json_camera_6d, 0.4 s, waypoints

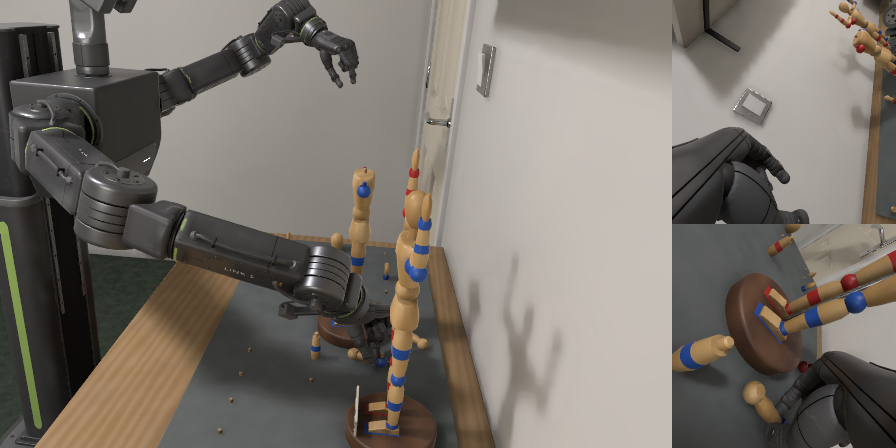R 60 206 871, 29 93 22, 39 -33 86, 2, tips 13 29 104, 13 49 106, 5 37 55, -8 34 50, -18 33 45. L 22 -312 1215, 36 88 31, -65 1 76, 17, tips 13 -19 104, 12 -60 105, 6 -37 62, -8 -33 55, -18 -33 50. Base. Camera 538, 6 -92 -38
{"right": {"position": [0.060, 0.206, 0.871], "rotation": [-0.876, 0.163, 0.453, 0.385, -0.328, 0.863], "gripper": 0.002, "thumb": [0.013, 0.029, 0.104], "index": [0.013, 0.049, 0.106], "middle": [0.005, 0.037, 0.055], "ring": [-0.008, 0.034, 0.050], "little": [-0.018, 0.033, 0.045]}, "left": {"position": [0.022, -0.312, 1.215], "rotation": [-0.665, 0.476, -0.576, -0.653, 0.006, 0.758], "gripper": 0.017, "thumb": [0.013, -0.019, 0.104], "index": [0.012, -0.060, 0.105], "middle": [0.006, -0.037, 0.062], "ring": [-0.008, -0.033, 0.055], "little": [-0.018, -0.033, 0.050]}, "base": [0.000, 0.000, 0.000]}

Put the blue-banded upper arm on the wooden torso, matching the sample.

{"right": {"position": [0.058, 0.190, 0.860], "rotation": [-0.851, 0.143, 0.506, 0.446, -0.314, 0.838], "gripper": 0.000, "thumb": [0.013, 0.036, 0.102], "index": [0.014, 0.041, 0.103], "middle": [0.005, 0.038, 0.054], "ring": [-0.008, 0.035, 0.049], "little": [-0.018, 0.034, 0.044]}, "left": {"position": [0.021, -0.312, 1.215], "rotation": [-0.665, 0.475, -0.577, -0.653, 0.007, 0.758], "gripper": 0.017, "thumb": [0.013, -0.020, 0.104], "index": [0.012, -0.060, 0.105], "middle": [0.006, -0.037, 0.062], "ring": [-0.008, -0.033, 0.055], "little": [-0.018, -0.033, 0.049]}, "base": [0.000, 0.000, 0.000]}
